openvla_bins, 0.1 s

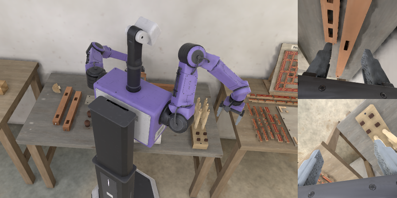R 426 101 1302, -7 72 69, -85 -41 34, 94. L -35 -150 1870, 44 66 61, 4 -69 72, 55. Base. Camera 1276, 7 -72 -69

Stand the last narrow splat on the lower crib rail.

128 128 128 128 128 128 255 132 134 133 128 128 128 148 128 128 128
